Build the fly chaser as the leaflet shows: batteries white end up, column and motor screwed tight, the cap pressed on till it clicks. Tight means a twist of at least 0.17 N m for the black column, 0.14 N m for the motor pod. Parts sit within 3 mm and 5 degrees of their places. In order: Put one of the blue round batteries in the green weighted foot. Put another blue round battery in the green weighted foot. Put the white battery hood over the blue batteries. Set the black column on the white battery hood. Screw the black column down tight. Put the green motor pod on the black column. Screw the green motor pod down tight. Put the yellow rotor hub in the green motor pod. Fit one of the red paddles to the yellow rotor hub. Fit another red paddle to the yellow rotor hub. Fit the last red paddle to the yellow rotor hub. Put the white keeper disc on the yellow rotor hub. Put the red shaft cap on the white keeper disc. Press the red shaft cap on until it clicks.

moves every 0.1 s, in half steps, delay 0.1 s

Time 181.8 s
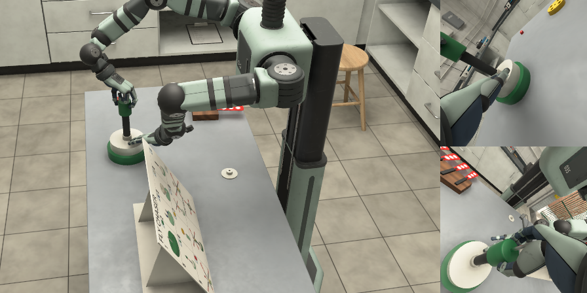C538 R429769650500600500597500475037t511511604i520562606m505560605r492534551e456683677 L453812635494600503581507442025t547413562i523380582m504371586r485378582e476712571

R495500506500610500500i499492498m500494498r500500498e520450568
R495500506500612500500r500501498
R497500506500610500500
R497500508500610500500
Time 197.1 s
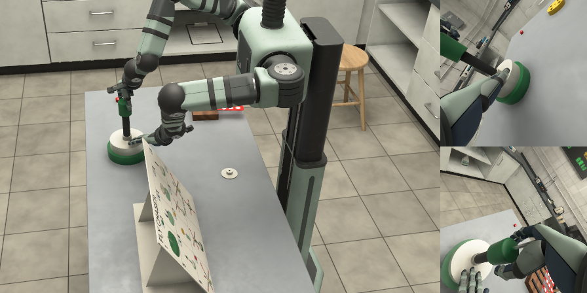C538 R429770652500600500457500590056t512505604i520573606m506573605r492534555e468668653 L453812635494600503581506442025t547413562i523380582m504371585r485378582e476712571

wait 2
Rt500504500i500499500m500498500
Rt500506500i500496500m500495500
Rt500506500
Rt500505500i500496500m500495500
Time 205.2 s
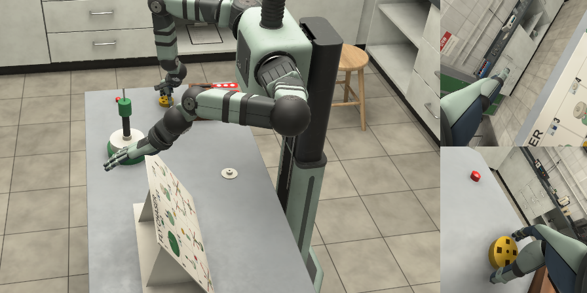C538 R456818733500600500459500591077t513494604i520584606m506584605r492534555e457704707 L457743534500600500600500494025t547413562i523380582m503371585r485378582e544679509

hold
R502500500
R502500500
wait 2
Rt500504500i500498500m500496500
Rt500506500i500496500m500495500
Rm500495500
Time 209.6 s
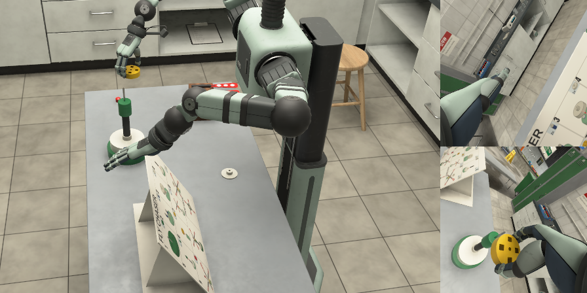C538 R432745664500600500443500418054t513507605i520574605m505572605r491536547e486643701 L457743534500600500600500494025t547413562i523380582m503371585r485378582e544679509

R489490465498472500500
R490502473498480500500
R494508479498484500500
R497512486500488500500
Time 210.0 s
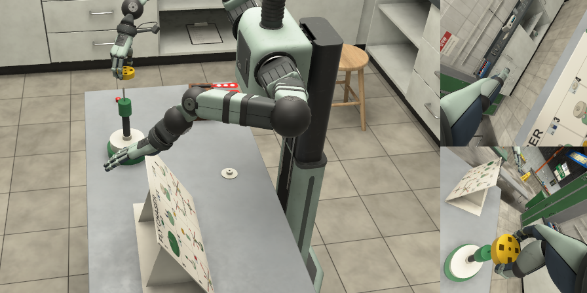C538 R429742656500600500463500407054t513507605i520574605m505572605r491536547e482645698 L457743534500600500600500494025t547413562i523380582m503371585r485378582e545679509

R499516492
R500518496500498502500
R502518500
R502514502
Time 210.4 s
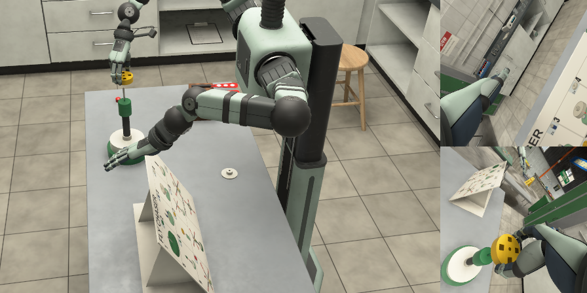C538 R428745653500600500469500405054t513507605i520574605m505572605r491536547e479648696 L457743534500600500600500494025t547413562i523380582m503371585r485378582e545679509

R502510502
hold
R502500502
hold
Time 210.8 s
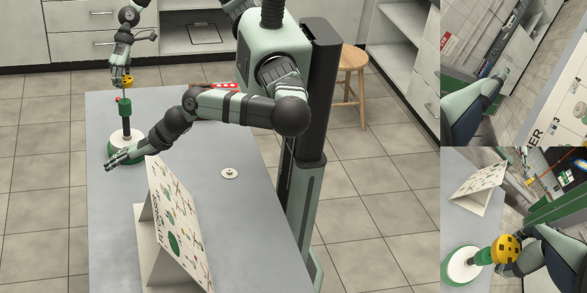C538 R428747653500600500469500405054t513507605i520574605m505572605r491536547e477649696 L457743534500600500600500494025t547413562i523380582m503371585r485378582e545679509

hold
hold
hold
R504498504
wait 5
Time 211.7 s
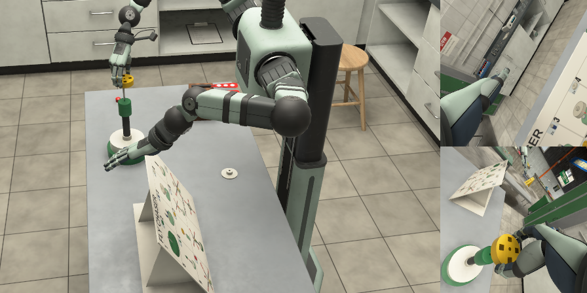C538 R428747653500600500469500405054t513507605i520574605m505572605r491536547e478649696 L457743534500600500600500494025t547413562i523380582m503371585r485378582e545679509

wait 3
R502500500
R500502498500498498500
R498506496
R498510496
R498512496502502500500
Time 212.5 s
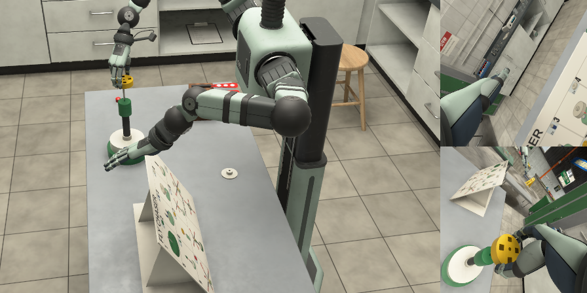C538 R428748653500600500469500405054t513507605i520574605m505572605r491536547e477650696 L457743534500600500600500494025t547413562i523380582m503371585r485378582e545679509

R500512498
R500510500500500500500
R502510500
R502508502
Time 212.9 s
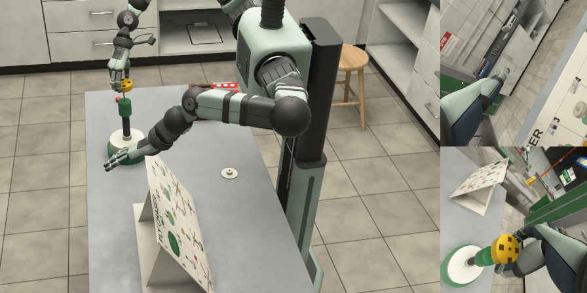C538 R427751652501600501469501405054t513507605i520574605m505572605r491536547e475651694 L457743534500600500600500494025t547413562i523380582m503371585r485378582e545679509

R502506502
hold
hold
hold
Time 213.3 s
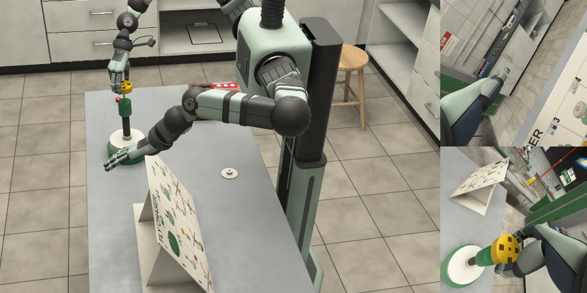C538 R427752652501600501469501405054t513507605i520574605m505572605r491536547e474652694 L457743534500600500600500494025t547413562i523380582m503371585r485378582e545679509

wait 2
R502504502
R502510502
R502520502
R502528502
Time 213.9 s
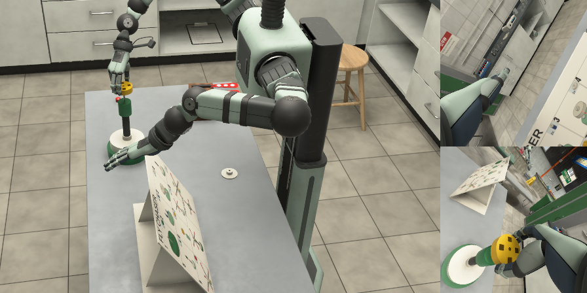C538 R427754652501600501469501405054t513507605i520574605m505572605r491536547e473653694 L457743534500600500600500494025t547413562i523380582m503371585r485378582e545679509

R504534502
R504536502
R502530502
R502522502
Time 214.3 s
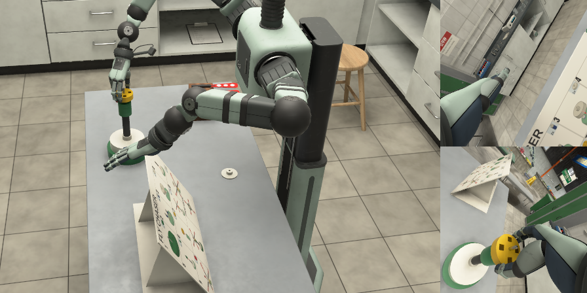C538 R427761652501600501469501405054t513507605i520574605m505572605r491536547e470657694 L457743534500600500600500494025t547413562i523380582m503371585r485378582e545679509

R502512502
hold
R502500500
hold
hold
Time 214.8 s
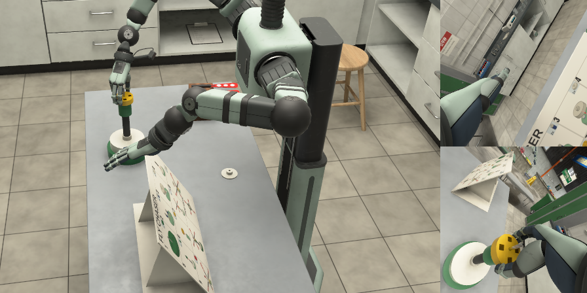C538 R427764652501600501469501405054t513507605i520574605m505572605r491536547e468659693 L457743534500600500600500494025t547413562i523380582m503371585r485378582e545679509

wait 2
Rt501506500i499497500m500497500
Rt499500500i500499500m500499500
Rt500499500i500501500m500501500
hold
Rt500499500i500502500m500502500
hold
Rt500495500i500505500m500505500
Rt500493500i500506500m500507500r500499504
Ri500504500
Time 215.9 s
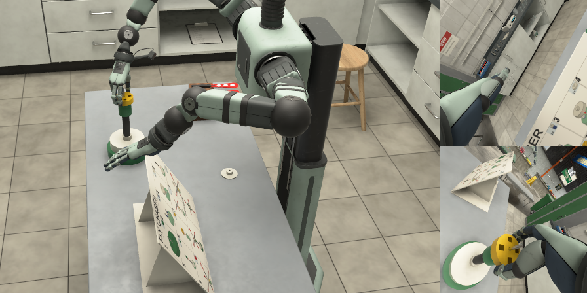C538 R427764652501600501469501405060t513504605i520577605m505575605r491536547e468659693 L457743534500600500600500494025t547413562i523380582m503371585r485378582e545679509

Ri500501500r500499504
Rr501499504
Rr501499504
R502498502
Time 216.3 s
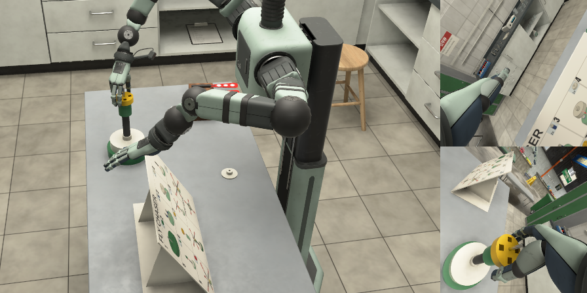C538 R427764652501600501469501405071t513497605i520581605m505581605r491534552e468659693 L457743534500600500600500494025t547413562i523380582m503371585r485378582e545679509

Rr500500502
R502494502
R504488502
R504476502
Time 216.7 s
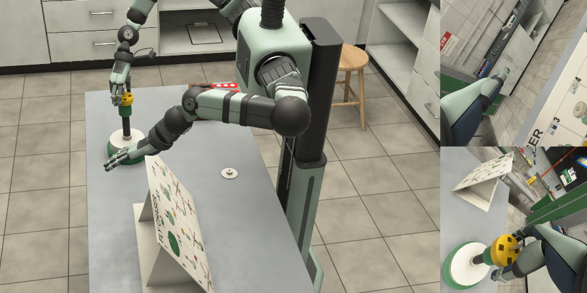C538 R427763652501600501469501405071t513497604i520581605m505581605r492534555e468659693 L457743534500600500600500494025t547413562i523380582m503371585r485378582e545679509

R502460502
R502448502
R502438502
R502442502
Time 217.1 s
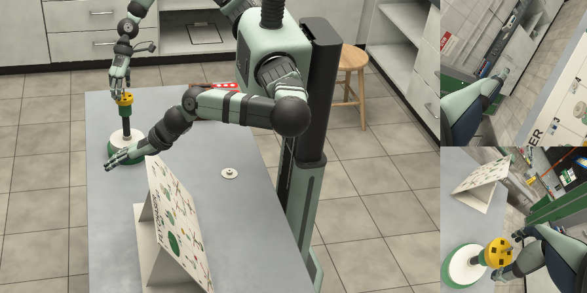C538 R427756652501600501469501405071t513497605i520581605m505581605r492534555e472654694 L457743534500600500600500494025t547413562i523380582m503371585r485378582e545679509

R502458502
R502478502
hold
hold
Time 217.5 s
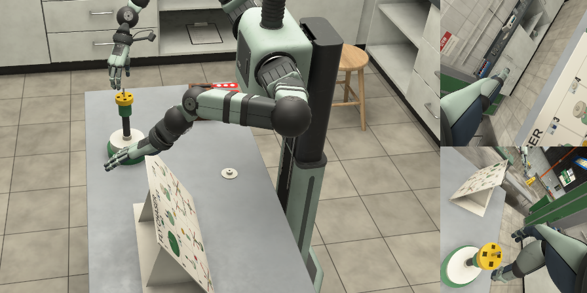C538 R428747652501600501469501405071t513497605i520581605m505581605r492534555e477649695 L457743534500600500600500494025t547413562i523380582m503371585r485378582e545679509

R502498502
hold
B497503500
B489511500
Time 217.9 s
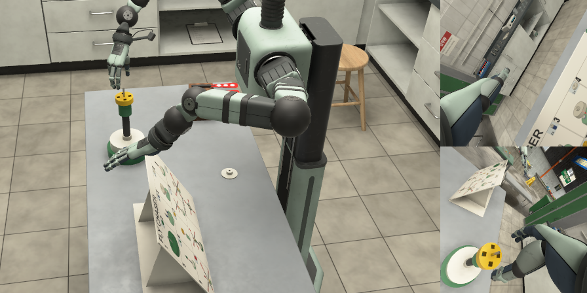C538 R427747652501600501469501405071t513497605i520581605m505581605r492534555e477649695 L457743534500600500600500494025t547413562i523380582m503371585r485378582e545679509

B479523500
R511494495 B469533500
B463539499
B461541499
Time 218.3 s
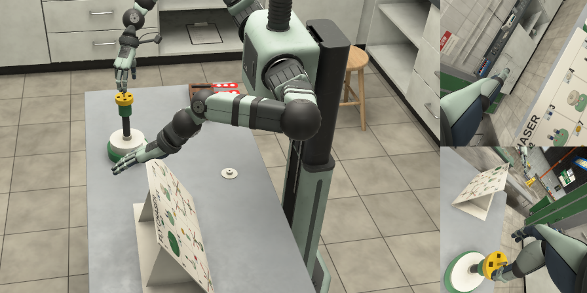C538 R435747647501600500469501405071t513497605i520581605m505581605r492534555e487648688 L465743529500600499600500494025t547413562i523380582m503371585r485378582e554680502

B465538500
B472530500
B482518500
hold
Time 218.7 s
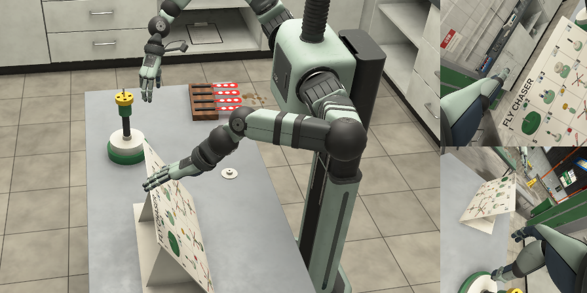C538 R456746632500600501469501405071t513497605i520581605m505581605r492534555e504649676 L485743514499600500600501494025t547413562i523380582m503371585r485378582e571679490

hold
hold
hold
hold
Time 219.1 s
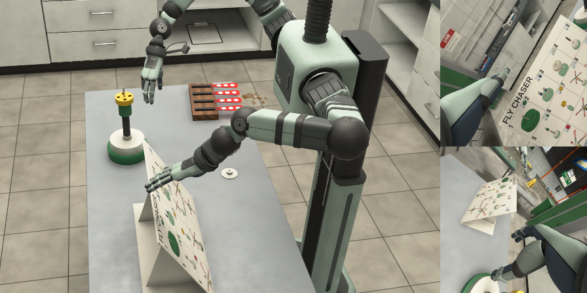C538 R455747633501600501469501405071t513497605i520581605m505581605r492534555e506649675 L485743515500600499600500494025t547413562i523380582m503371585r485378582e572679490

hold
hold
hold
hold
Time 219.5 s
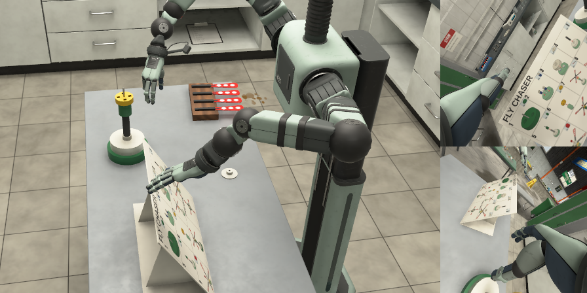C538 R457746632501600501469501405071t513497605i520581605m505581605r492534555e506649675 L486743514500600500600500494025t547413562i523380582m503371585r485378582e573679489

R503506510500508500500t500502500i500498500m500498500
R510514517500516500500t500506500i500494500m500494500
R519530530500532500500t500509500i500491500m500491500
R524544544500548500500t499511500i500490500m500489500
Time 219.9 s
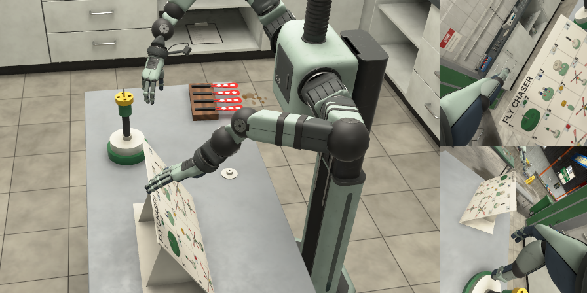C538 R457748634501600501464501407067t513499605i520579605m505579605r492534555e506649676 L486743514500600500600500494025t547413562i523380582m503371585r485378582e573679489

R529560559500562500500t499511500i500489500m500489500
R530570569500570500500t500511500i500489500m500488500
R533576573500576500500t500501500i500499500m500499500
R534574571502576502500t500505499i500498499m500497499r500500499
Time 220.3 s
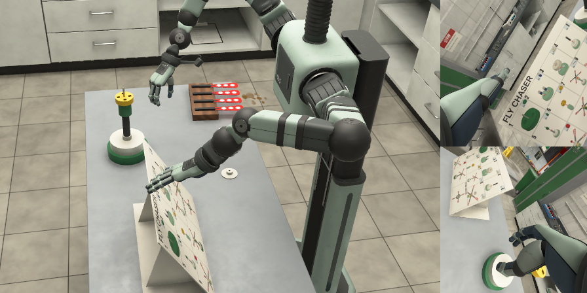C538 R462760645501600500429501429042t512512605i520566606m505566605r492534555e506651680 L486743514500600500600500494025t547413562i523380582m503371585r485378582e573679489

R534572571502576502500t500499500i500497500m500498500r500500501
R534570571502576500500t500504500i500495500m500495500r500500501
R535570574500576500500t500501500i500501500m500500501r500500501
R537566578502576500500t500507500i500499500m500498500r500500499
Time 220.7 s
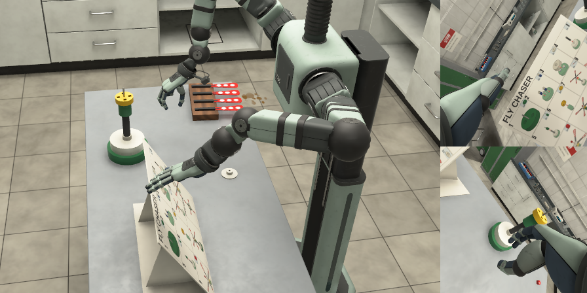C538 R469776660501600500403501477036t513514604i520562605m505562605r492534556e498659680 L486743514500600500600500494025t547413562i523380582m503371585r485378582e573679489

R539560580502578500500t500501500i500499500m500499500r500500499
R537552580502576500500i500499500
R538548586502578502500t500504499i500497500m500497499
R540542590502578502500t500501500i500499500m500499500
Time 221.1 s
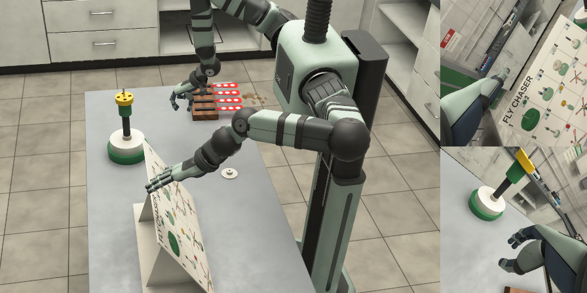C538 R475787674501600500403501525031t513518604i520562605m505561605r492534555e489672669 L486743514500600500600500494025t547413562i523380582m503371585r485378582e573679489

R542536592502578500500
R542534594502576500500m500501500
R542530594502576500500m500501500
R540528588502570500500
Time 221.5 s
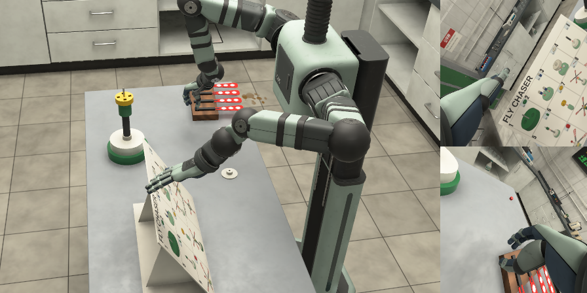C538 R484797694500600499435501576029t513518604i520561605m505560605r492534555e484685667 L486743514500600500600500494025t547413562i523380582m503371585r485378582e573679489

R533522573500560500500
R527518559500548500500
R518512540500532500500
R512506523502518500500
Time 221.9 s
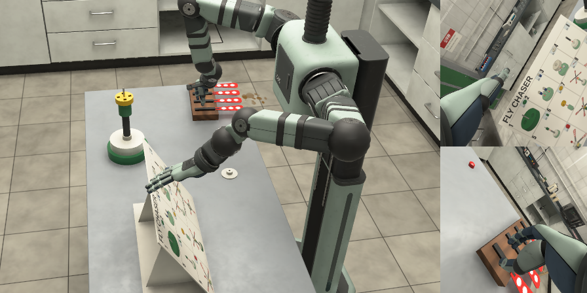C538 R491802710500600499474501597030t513518604i520561605m505561605r492534555e484689677 L486743514500600500600500494025t547413562i523380582m503371585r485378582e573679489

R507502511500508500500
hold
hold
hold
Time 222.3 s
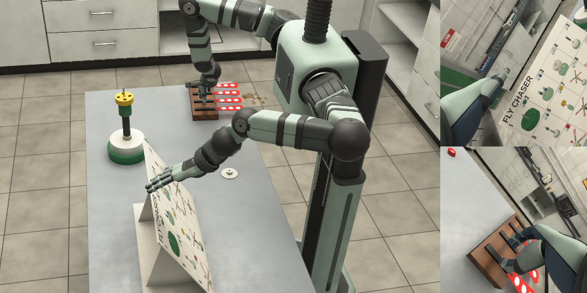C538 R493803713500600499483501599030t513518604i520561605m505561605r492534555e484690679 L486743514500600500600500494025t547413562i523380582m503371585r485378582e573679489

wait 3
R500500500
hold
hold
R502500500
hold
hold
R502504500
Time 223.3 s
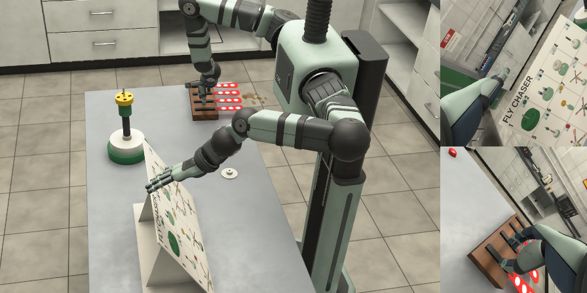C538 R492803713500600499483501598030t513518604i520561605m505561605r492534555e484690679 L486743514500600500600500494025t547413562i523380582m503371585r485378582e573679489

R502508500
R500518502
R500526502
R502528502
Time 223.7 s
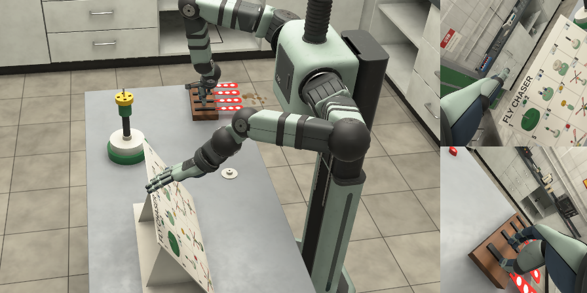C538 R492805713500600499483500598030t513518604i520561605m505561605r492534555e484692679 L486743514500600500600500494025t547413562i523380582m503371585r485378582e573679489

R502526502
R502522502
R502520500
R502516500
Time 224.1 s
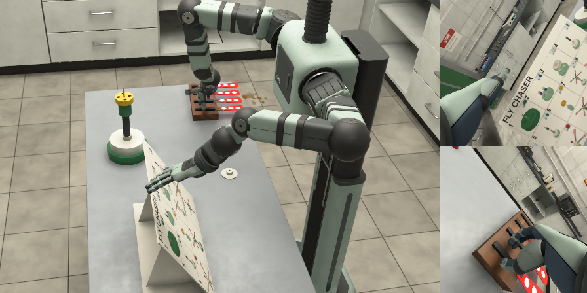C538 R492811713500600499483501598030t513518604i520561605m505561605r492534555e483698678 L486743514500600500600500494025t547413562i523380582m503371585r485378582e573679489

R502512500
R502508502
R502510500500500500500
hold
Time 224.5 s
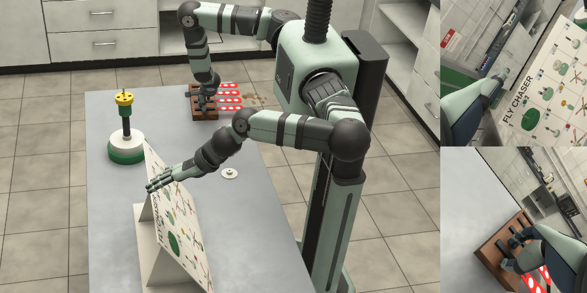C538 R492813713500600500483500598030t513518604i520560605m505561605r492534555e483701678 L486743514500600500600500494025t547413562i523380582m503371585r485378582e573679489

hold
Rt500499500
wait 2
R500504500
R502500500
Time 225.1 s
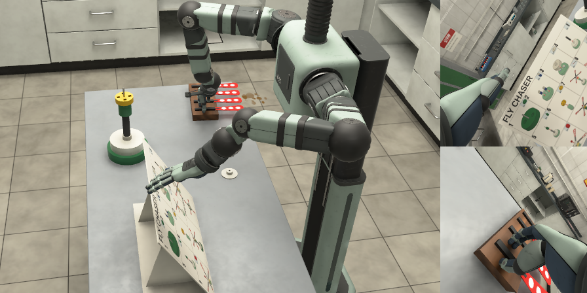C538 R492813713500600500483500598030t513518604i520560605m505561605r492534555e483701678 L486744514500600500600500494025t547413562i523380582m503371585r485378582e573679489

hold
R502500502
Ri501501501
hold
Rt500501500i500499500m500499500
Rt500504500i500496500m500495500
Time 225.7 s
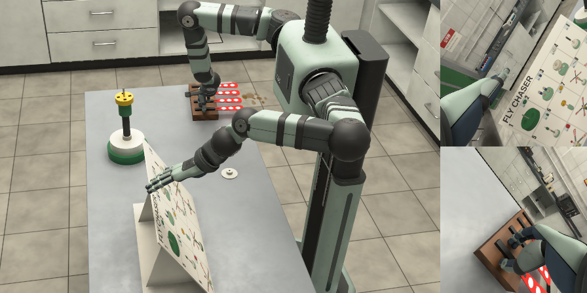C538 R492812713500600500483500598030t513518604i520560606m505561605r492534555e483700678 L486743514500600500600500494025t547413562i523380582m503371585r485378582e573679489

Ri500493499
Rt500504500i500494500m500495500
Rt500504500i500494500m500495500
R502500500i500495500m500495500
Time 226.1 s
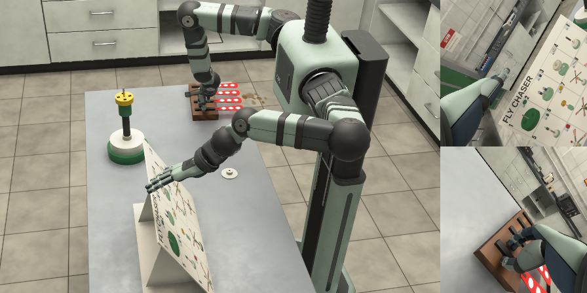C538 R492813713500600500483500598022t513522604i520555605m505556605r492534555e483700678 L486743514500600500600500494025t547413562i523380582m503371585r485378582e573679489

Rt500503500i500494500m500495500
Rt500504500i500493499m500495500
Rt500504500i500494500m500495500
Rt500504500i500494500m500495500
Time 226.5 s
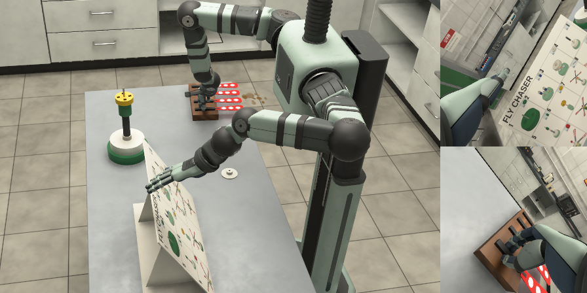C538 R492812713500600500483500598011t513526604i520549605m505549605r492534555e483700678 L486743514500600500600500494025t547413562i523380582m503371585r485378582e573679489

Rt500499500i499500500m500495500
Rt500503499i499498499m500499499
Rt500509498i499496498m500498498r500500499
Rt501513496i499493497m500497497r500500497
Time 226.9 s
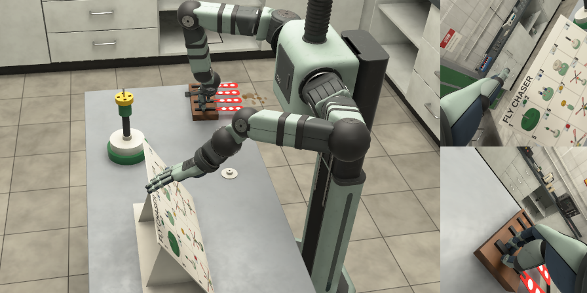C538 R492812713500600500483500598010t513525605i520548606m505547605r492534555e483700678 L486743514500600500600500494025t547413562i523380582m503371585r485378582e573679489

Rt501513496
R502496500i498493498m499495498
R500492500r500500498
R500484500r500500498
